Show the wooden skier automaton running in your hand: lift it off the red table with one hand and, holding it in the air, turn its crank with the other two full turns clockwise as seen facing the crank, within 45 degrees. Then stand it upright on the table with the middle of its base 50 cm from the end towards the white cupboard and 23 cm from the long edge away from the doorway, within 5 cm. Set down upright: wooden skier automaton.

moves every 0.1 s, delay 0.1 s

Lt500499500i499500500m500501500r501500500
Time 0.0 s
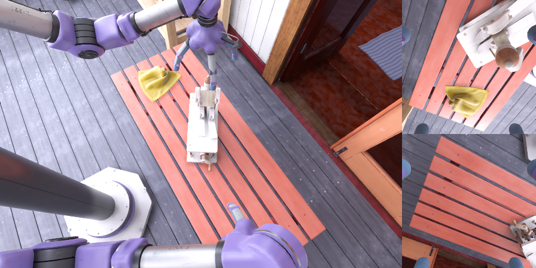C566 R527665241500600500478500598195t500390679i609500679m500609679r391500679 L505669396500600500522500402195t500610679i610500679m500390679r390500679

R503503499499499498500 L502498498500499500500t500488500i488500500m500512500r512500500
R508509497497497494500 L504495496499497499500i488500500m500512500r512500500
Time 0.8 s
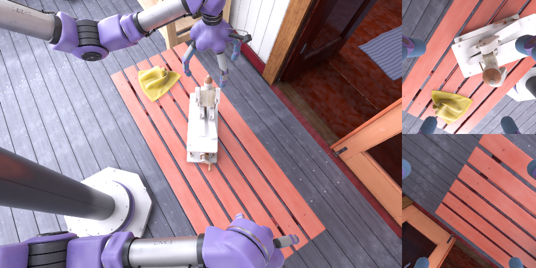C566 R541679236533594489467523592195t500390679i609500679m500609679r391500679 L511663388504600494541493409158t500592679i586500679m500414679r414500679

R520529494493491477500 L495493487496487500500t500492500i489500500m500511500r511500500
R517527495493491477500 L492492489495487500500t500491500i489500500m500511500r511500500
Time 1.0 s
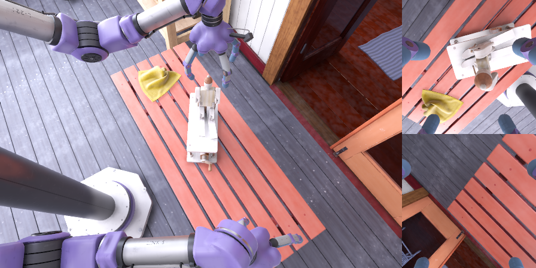C566 R545683235544589486466531589195t500390679i609500679m500609679r390500679 L511662386505600492547491412149t500588679i581500679m500419679r419500679

R514525496493491477500 L491492491495489500500t500491500i490500500m500510500r510500500
R509524498492491477500 L491493494496491501500t500491500i495500500m500505500r505500500
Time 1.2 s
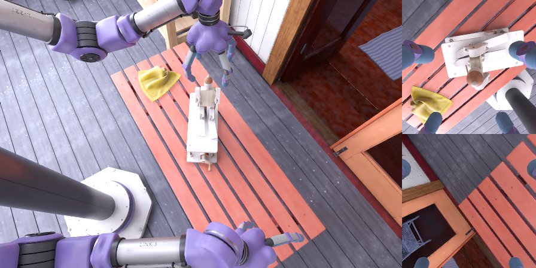C566 R550690234562577485466543584195t500390679i609500679m500609679r390500679 L509660382506599489558487419134t500581679i573500679m500427679r427500679

R505523500492491477500 L492493495496493501500t500491500i496500500m500504500r504500500
R500521504493490477500 L495495497497495501500t500491500
